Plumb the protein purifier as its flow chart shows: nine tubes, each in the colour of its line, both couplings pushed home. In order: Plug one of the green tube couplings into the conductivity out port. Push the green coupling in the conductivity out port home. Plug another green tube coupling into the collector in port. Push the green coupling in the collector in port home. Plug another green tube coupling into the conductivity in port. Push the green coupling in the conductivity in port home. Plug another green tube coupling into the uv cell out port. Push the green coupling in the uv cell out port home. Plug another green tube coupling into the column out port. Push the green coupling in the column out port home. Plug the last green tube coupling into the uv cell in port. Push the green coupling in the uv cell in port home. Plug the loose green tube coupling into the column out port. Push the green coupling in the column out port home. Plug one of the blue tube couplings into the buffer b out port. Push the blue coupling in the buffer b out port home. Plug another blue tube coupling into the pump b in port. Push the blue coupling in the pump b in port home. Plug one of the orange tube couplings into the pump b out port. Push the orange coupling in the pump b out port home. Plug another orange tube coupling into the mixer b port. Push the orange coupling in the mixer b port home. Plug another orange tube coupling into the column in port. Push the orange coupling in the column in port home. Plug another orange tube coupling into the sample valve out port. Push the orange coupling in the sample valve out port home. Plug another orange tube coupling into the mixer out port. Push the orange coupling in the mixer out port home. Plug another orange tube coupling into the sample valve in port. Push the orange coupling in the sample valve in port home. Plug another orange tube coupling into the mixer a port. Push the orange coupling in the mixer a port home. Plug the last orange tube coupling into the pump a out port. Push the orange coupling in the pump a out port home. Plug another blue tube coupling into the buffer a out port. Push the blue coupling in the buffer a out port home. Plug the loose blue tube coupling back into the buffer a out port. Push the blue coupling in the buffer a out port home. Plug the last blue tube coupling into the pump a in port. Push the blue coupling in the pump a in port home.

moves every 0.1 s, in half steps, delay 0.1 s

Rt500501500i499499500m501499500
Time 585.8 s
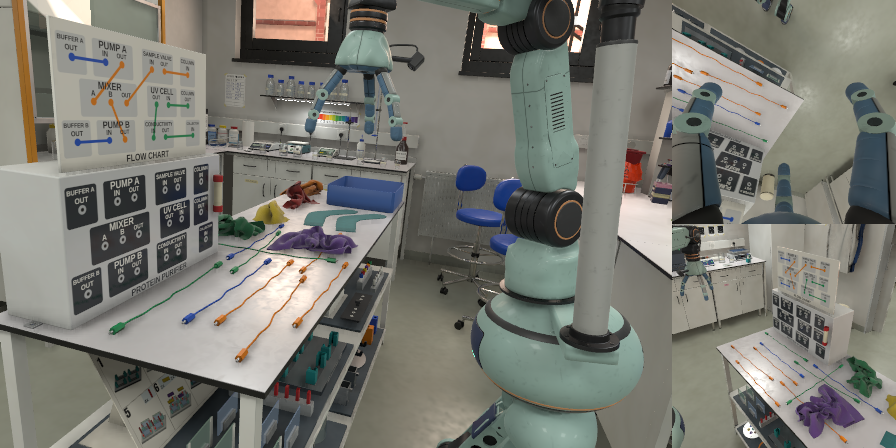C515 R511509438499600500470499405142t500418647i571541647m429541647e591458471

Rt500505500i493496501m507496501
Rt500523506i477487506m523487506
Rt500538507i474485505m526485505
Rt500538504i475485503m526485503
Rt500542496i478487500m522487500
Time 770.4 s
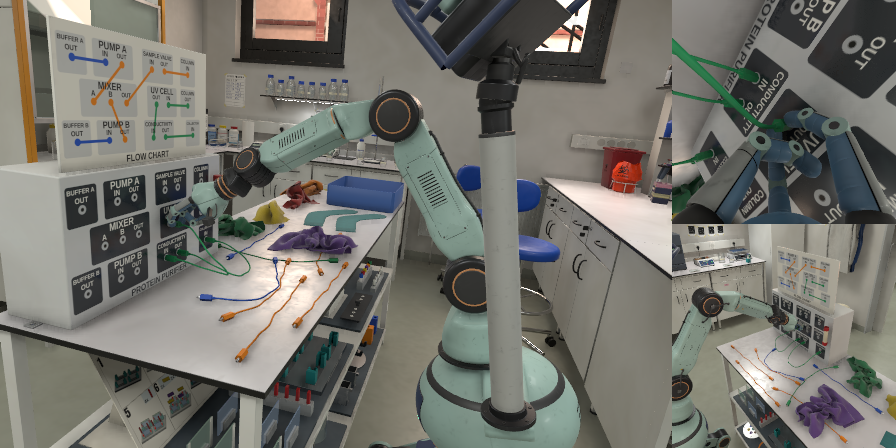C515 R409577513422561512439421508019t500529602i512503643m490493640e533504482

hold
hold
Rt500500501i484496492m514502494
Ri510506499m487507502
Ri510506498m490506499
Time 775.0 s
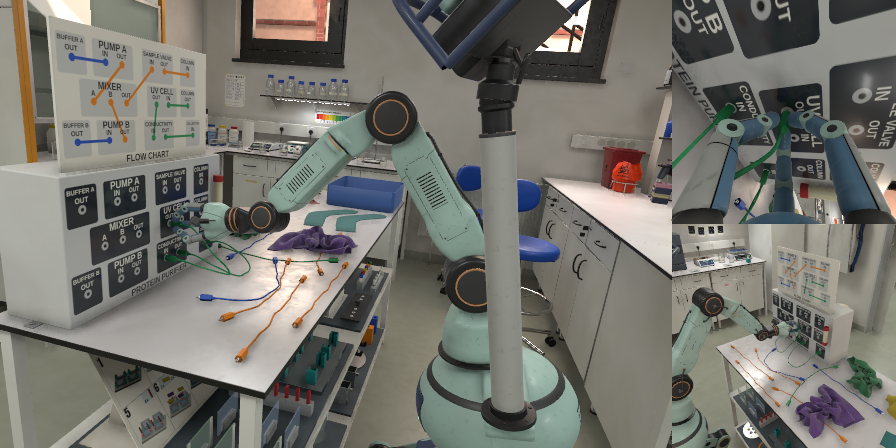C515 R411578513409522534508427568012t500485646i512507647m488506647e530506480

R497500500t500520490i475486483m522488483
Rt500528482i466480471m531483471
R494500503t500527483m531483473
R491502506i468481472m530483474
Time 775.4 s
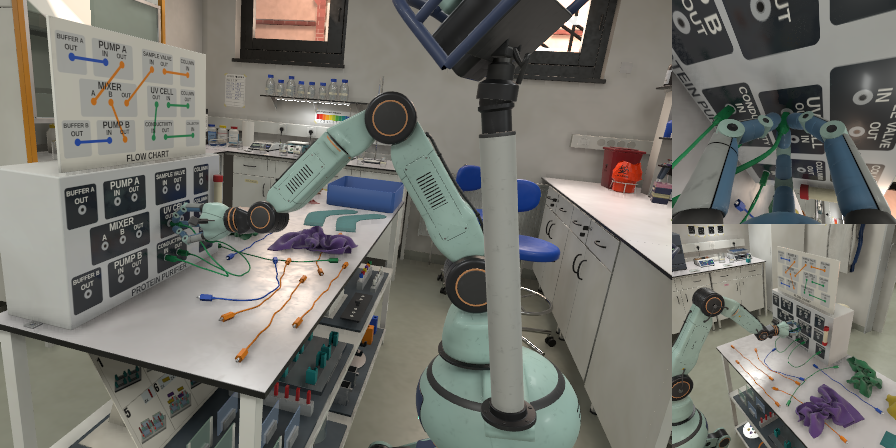C515 R410578513409522534508427568007t500488646i510506646m490505645e530506480

R487502507t500527482i467480470m531482472
R483504508t500530478i464478464m535481466
R480504508t500533475i461477459m537479461
R479504510t500534474i460476457m539479459
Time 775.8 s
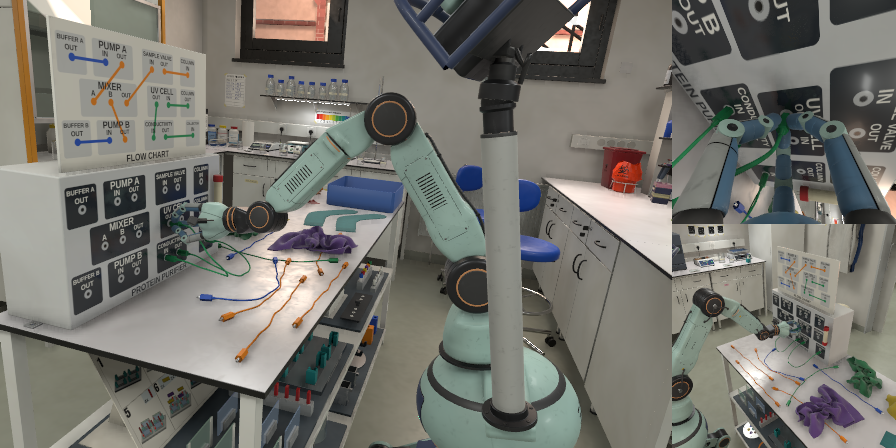C515 R410578513408522534508427568007t500488645i509506645m490505645e529506480

R479504510
hold
R486504506499500499500
hold
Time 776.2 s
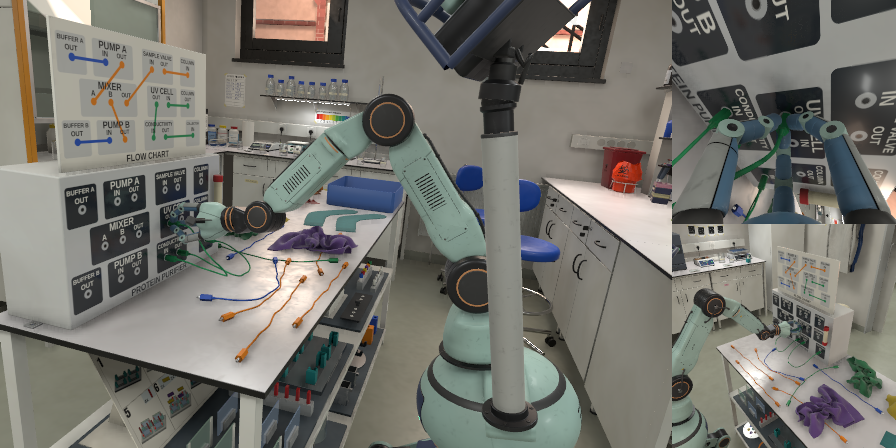C515 R409578514408522534508427568006t500488645i509506645m490505645e529507480

hold
R493504504
R500502503
R501502501
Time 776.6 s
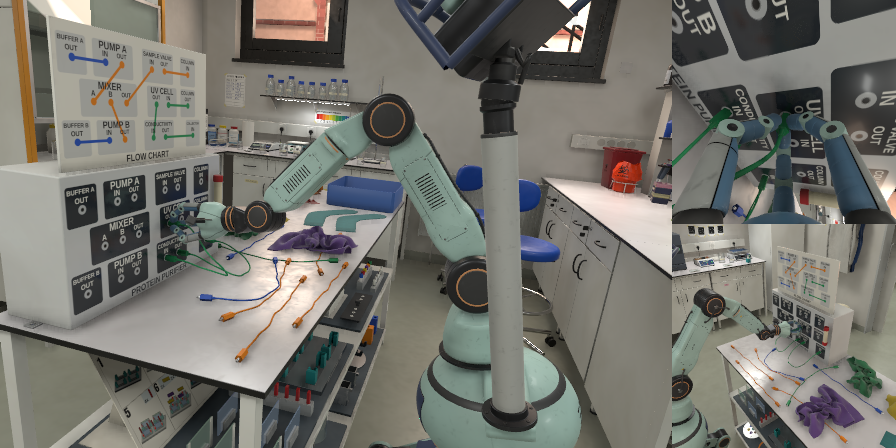C515 R409578514408522533508427568006t500488645i509506645m490505645e529507480

R506502500
hold
hold
Ri461476458m538478459
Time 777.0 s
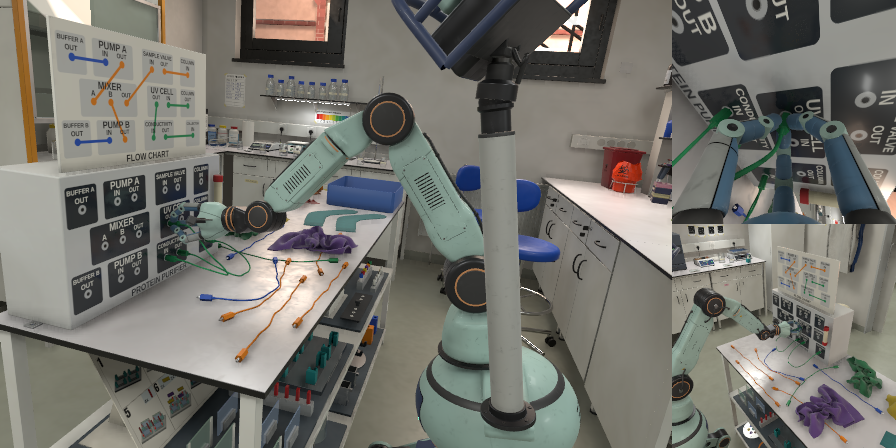C515 R409578514408522533508427568006t500488645i509506645m491505645e529506480

Rt500524483i469481472m530483473
Rt500505496i491494493m509495493
Rt500490501i509504501m491506501
Rt500488502i512506501m488508501
Rt500488502i512507502m487508502
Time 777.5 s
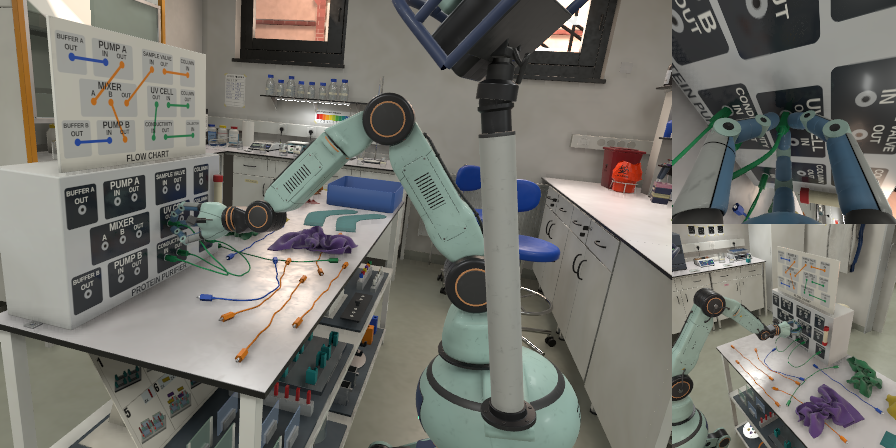C515 R409578514409522534508428568021t500480646i515509646m485509645e530506480

Rt500495501i507504501m494504501
Ri502501500m499501500
R501496499t500501500i499500500
R516474496500500503500i499499500m501499500
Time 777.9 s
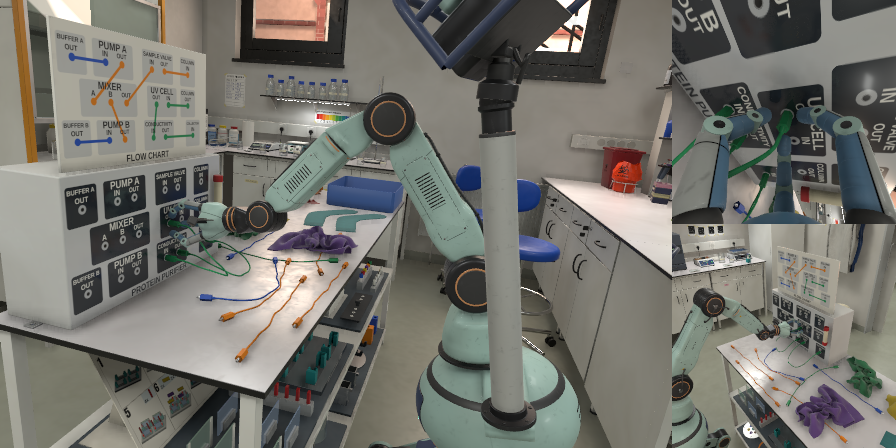C515 R410578514409522534507428569034t500475647i522513647m479513646e530506480

R535454490
R569446479489498497500
R599452472473496490500
R619468472466500483500
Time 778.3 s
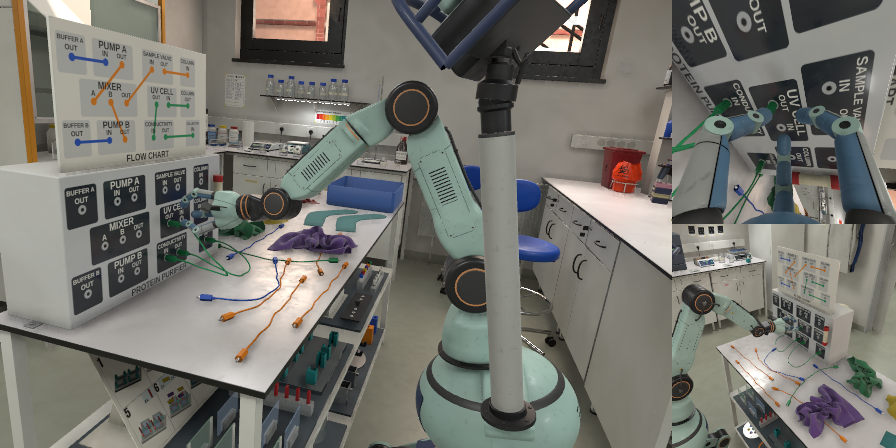C515 R420569510408525531506432573032t500476647i521512647m479512646e540500478

R622484478462504479500
R613492495463510477500
R602498512466516477500
R596502526466524474500
